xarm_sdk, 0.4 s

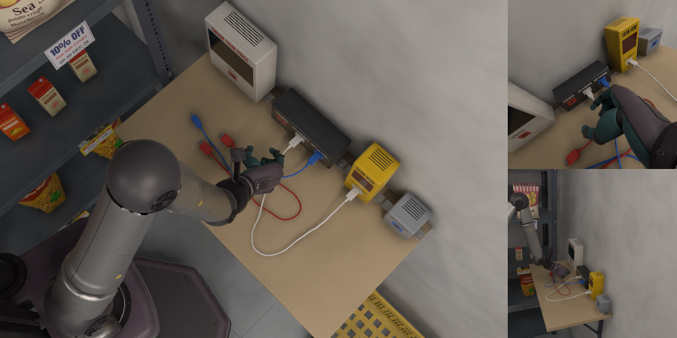R 529 113 86, 34 71 -61, 80 -56 -21, 22, tips 15 21 124, 15 72 125, 6 43 74, -10 40 66, -21 39 60. Camera 269 -247 1275, 18 27 -95, 83 -56 0
arm.set_servo_cartesian([529.3, 112.7, 86.4, -160.9, -49.6, 40.0])
arm.set_gripper_position(193)
arm.move_thumb(15.4, 21.1, 124.1)
arm.move_index(15.4, 72.4, 125.1)
arm.move_middle(6.3, 43.3, 74.2)
arm.move_ring(-10.0, 40.0, 66.5)
arm.move_little(-21.4, 38.9, 59.8)

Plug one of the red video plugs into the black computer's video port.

arm.set_servo_cartesian([462.1, 165.4, 64.5, -174.1, -44.4, 88.5])
arm.set_gripper_position(195)
arm.move_thumb(15.2, 21.2, 124.1)
arm.move_index(15.3, 72.2, 125.1)
arm.move_middle(6.1, 43.2, 74.1)
arm.move_ring(-10.0, 39.9, 66.7)
arm.move_little(-21.5, 38.9, 60.1)
